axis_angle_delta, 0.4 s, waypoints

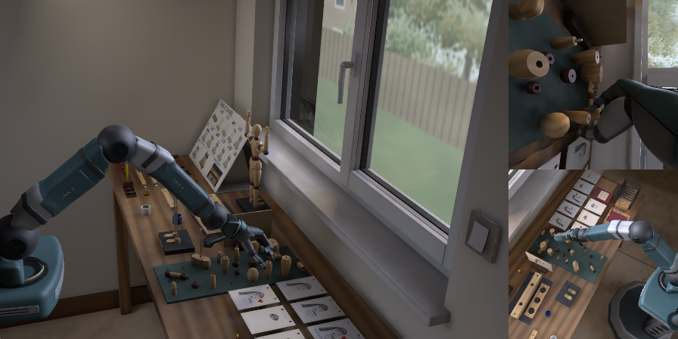R 740 100 68, 49 -41 -77, 64 77 1, 20, tips 15 22 124, 15 71 126, 6 44 74. Base. Camera 342 -1376 1004, 21 90 -39, 98 -21 4

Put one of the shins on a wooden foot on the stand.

position: 0.0 0.0 -1.3; rotation: 0.96 0.24 -0.16 0.6; gripper: 2.0; thumb: 0.0 0.0 0.1; index: 0.0 0.0 0.0; middle: 0.0 0.0 -0.1
